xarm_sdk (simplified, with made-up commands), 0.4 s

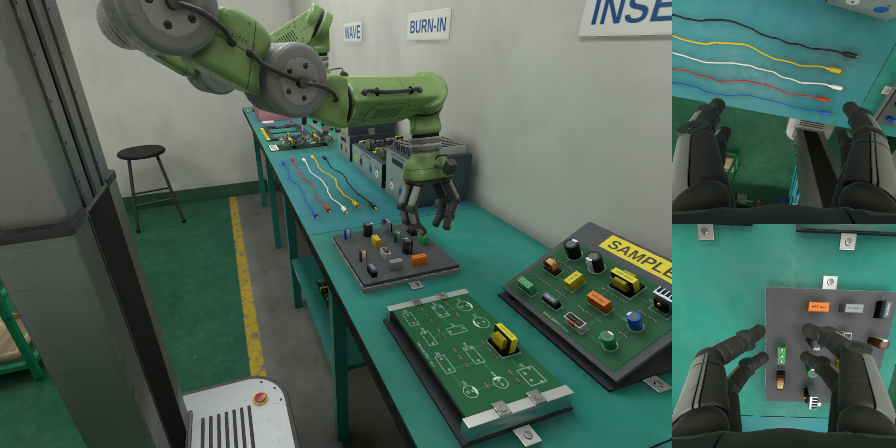R 543 -88 879, 1 -23 -97, -100 -6 1, 40, tips 18 -28 147, 18 28 147, -18 28 146, -18 -28 147. L 430 349 1015, -1 0 -100, 18 -98 0, 126, tips 18 74 147, 18 -74 147, -18 -74 147, -18 74 147. Base. Camera 165 -694 1227, 25 86 -44, 96 -29 -3
right.set_servo_cartesian([543.2, -88.3, 879.4, 179.6, -13.4, -86.4])
right.set_gripper_position(268)
right.move_thumb(18.4, -27.7, 146.8)
right.move_index(18.4, 28.1, 146.9)
right.move_middle(-18.4, 27.6, 146.3)
right.move_ring(-18.4, -27.6, 146.8)
left.set_servo_cartesian([430.1, 349.2, 1015.3, -179.8, 0.3, 10.3])
left.set_gripper_position(850)
left.move_thumb(18.4, 74.0, 146.6)
left.move_index(18.4, -74.1, 146.5)
left.move_middle(-18.4, -74.1, 146.5)
left.move_ring(-18.4, 74.1, 146.5)
base.move(0.0, 0.0, 0.0)

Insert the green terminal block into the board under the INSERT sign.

right.set_servo_cartesian([545.6, -76.7, 873.3, 179.7, -14.0, -90.0])
right.set_gripper_position(265)
right.move_thumb(18.4, -28.4, 146.8)
right.move_index(18.4, 27.7, 147.1)
right.move_middle(-18.4, 27.2, 146.2)
right.move_ring(-18.4, -27.2, 146.8)
left.set_servo_cartesian([429.4, 348.7, 1015.7, -179.8, 0.3, 10.3])
base.move(0.0, 0.1, 0.0)
